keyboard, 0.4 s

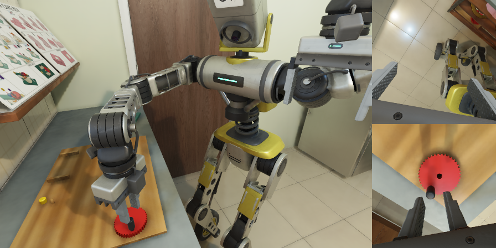R -139 360 294, 0 100 1, 33 0 94, 30. L 258 132 339, 0 100 0, -67 0 74, 110. Base. Camera 441, -1 44 90, 100 3 0

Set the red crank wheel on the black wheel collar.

R> d1 f5 s4
